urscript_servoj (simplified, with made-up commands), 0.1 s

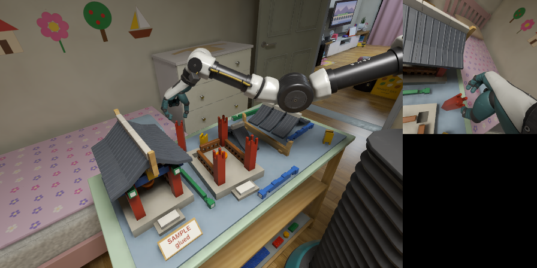R joints 64 10 53 11 -77 -9, 715 -322 194, 0 -1 -100, 100 5 0, 42, tips 14 18 124, 24 75 125, 6 75 125, -10 41 66, -21 39 60. Torso joints 296. Base. Camera 541 341 545, 11 -83 -55, -99 -8 -7
servoj([1.1199, 0.1788, 0.9233, 0.1929, -1.3365, -0.1618])
rq_move(144)
set_thumb([0.014, 0.018, 0.124])
set_index([0.024, 0.075, 0.125])
set_middle([0.006, 0.075, 0.125])
set_ring([-0.010, 0.041, 0.066])
set_little([-0.021, 0.039, 0.060])
set_torso([0.296])
set_base([0.000, 0.000, 0.0000])

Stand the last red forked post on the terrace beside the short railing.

servoj([1.0857, 0.1771, 0.8993, 0.2032, -1.2796, -0.1694])
set_thumb([0.015, 0.018, 0.124])
set_little([-0.021, 0.039, 0.059])
set_base([0.000, 0.000, -0.0001])
